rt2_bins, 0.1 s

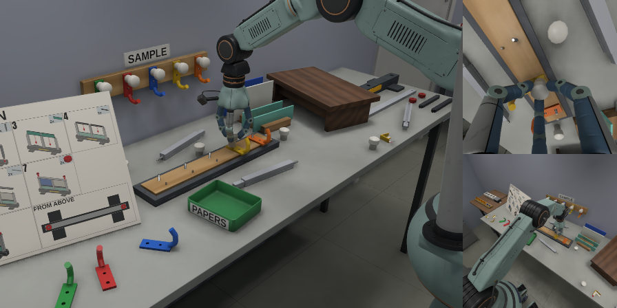R 610 155 70, -1 0 -100, 72 -69 -1, 26, tips 0 -20 146, 18 10 146, -19 10 146. Base. Camera -409 860 662, 73 -50 -47, -55 -83 4

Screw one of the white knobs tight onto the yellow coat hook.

0 128 128 128 127 128 84 236 128 128 128 128 128 128 128 128 128 128 128 128
